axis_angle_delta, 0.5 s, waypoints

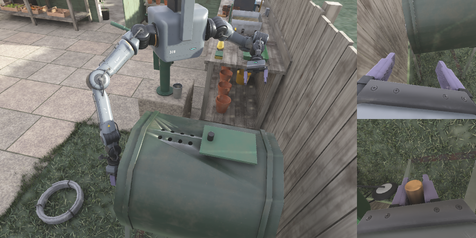R 464 -564 575, 30 -16 -94, -76 55 -34, 30. L 432 288 1029, 72 -46 -52, -66 -68 -32, 94. Base. Camera 1161 -523 1641, -66 32 -68, 40 92 4

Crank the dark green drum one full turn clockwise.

right position: -8.2 5.9 3.7; rotation: 0.43 0.90 0.02 2.0; gripper: 2.0
left position: -0.3 0.2 -0.1; rotation: 0.71 0.70 -0.09 0.2
base: 0.0 0.0 0.0
